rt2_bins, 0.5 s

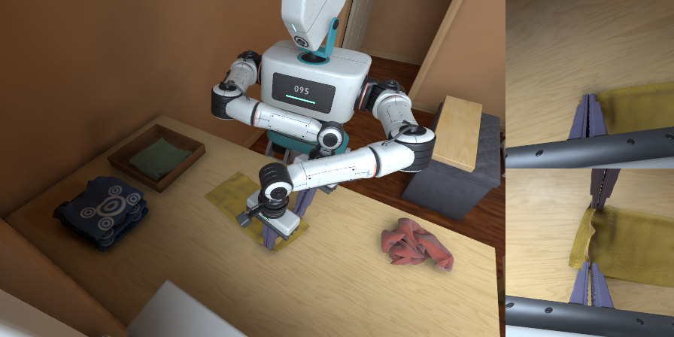R 404 125 37, 30 -9 -95, -26 -97 1, 6. L 542 90 33, 0 -1 -100, -25 -97 1, 2. Base. Camera 881 220 690, -62 -33 -71, -47 88 0

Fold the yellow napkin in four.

0 128 132 116 129 128 128 245 129 131 114 128 128 128 254 128 128 128
